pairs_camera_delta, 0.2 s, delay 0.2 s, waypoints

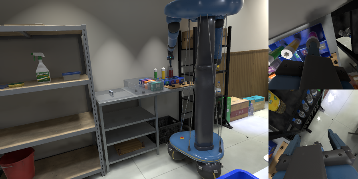R 1013 -345 1996, 25 78 57, 90 3 -44, 94. L 512 -352 2270, 9 94 34, 99 -3 -17, 0. Base. Camera 1234, -7 -97 -22

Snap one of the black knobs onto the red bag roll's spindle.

R: position x=+1 y=+0 z=+1 rotation rx=-0.3 ry=+0.0 rz=+0.0 | L: position x=+1 y=+12 z=-2 rotation rx=-0.1 ry=-0.1 rz=-0.1 | base forward=+0 left=+0 turn_left=+0.0
